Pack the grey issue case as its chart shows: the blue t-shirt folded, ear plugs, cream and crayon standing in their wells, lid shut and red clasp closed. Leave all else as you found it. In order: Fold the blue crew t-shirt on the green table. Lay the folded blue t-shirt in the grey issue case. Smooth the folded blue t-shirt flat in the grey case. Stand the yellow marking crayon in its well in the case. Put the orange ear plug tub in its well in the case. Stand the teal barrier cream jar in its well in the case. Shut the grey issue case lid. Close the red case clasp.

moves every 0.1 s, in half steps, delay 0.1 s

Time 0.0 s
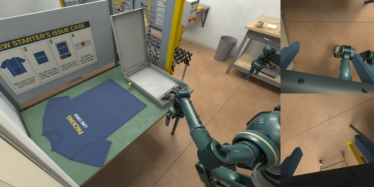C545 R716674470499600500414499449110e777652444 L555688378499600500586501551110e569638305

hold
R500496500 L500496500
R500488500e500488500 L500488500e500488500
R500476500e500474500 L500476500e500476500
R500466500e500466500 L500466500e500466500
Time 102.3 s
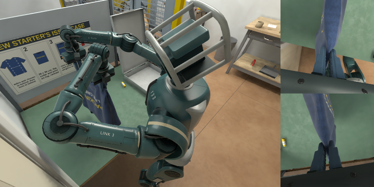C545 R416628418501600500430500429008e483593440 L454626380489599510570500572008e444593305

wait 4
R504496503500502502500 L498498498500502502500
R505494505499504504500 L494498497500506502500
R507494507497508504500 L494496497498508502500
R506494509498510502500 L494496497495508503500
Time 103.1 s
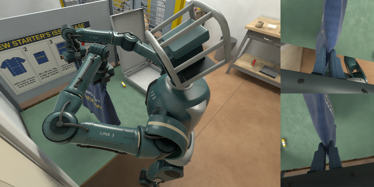C545 R417627418499600499428499430008e484593442 L453626380489599510572501569008e444593304

R506494511497510504500 L494494497495510503500
R508494512497510504500 L492494497495512503500e505484497
R508494510495512503500 L491494496495512503500e507478495
R510494510495514505500 L491494496495512503500e507482497
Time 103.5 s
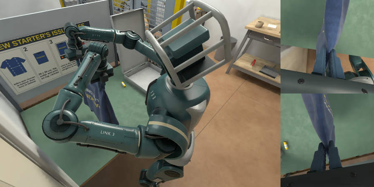C545 R418626421497600497423496436008e486592447 L452625379487599508577505563008e445591305

R510494512497514506500 L491494496495514503500e504490501
R510492514497514506500 L488492498493514503500e504492503
R512492512495514505500 L488492498493514505500e506488503
R514492513495516505500 L489492496495516505500e506486499
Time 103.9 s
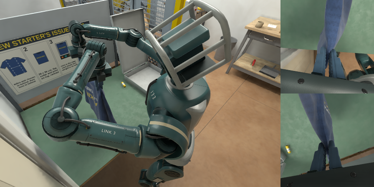C545 R420625423492600495417490445008e490592453 L449624378485599505583510555008e446589305

R514490513497518506500 L489492496495516505500e509480496
R512492512497518506500 L486492498495516505500e508484499
R514492513497516508500 L486490499495518507500
R514490515497518508500 L484492499495518507500
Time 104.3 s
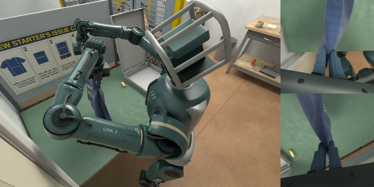C545 R424623426487599493411485457008e494592459 L447622378482598503589515543008e448585304

R516490513497518508500 L486490499495518507500
R516490511497518508500 L484490499495518507500
R516490511497518508500 L484492499495518507500e506484499
R516492511499518508500 L484492499495518507500e513474496
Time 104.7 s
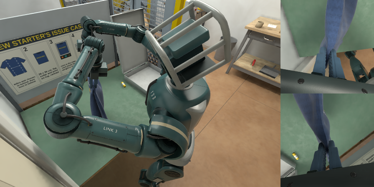C545 R427621429480598493407478470008e499592465 L443620378477597502593522530008e448585305

R516492511499518508500 L484490501495518507500e511482498
R517490509499520508500 L483490503497518508500
R517488509499520508500 L483492503497516508500
R517490509499518508500 L484492501497516508500
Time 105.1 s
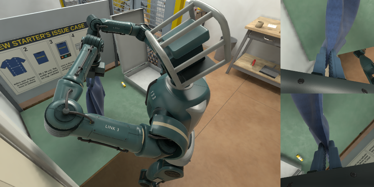C545 R431619431473596496405472484008e504591470 L440618378472596502595527516008e450581304

R517492507499518508500 L485490503496518509500
R517492507499518506500 L483490505496518509500
R517490507501518506500 L483492505497516508500
R517490505501516508500 L485492505499516508500
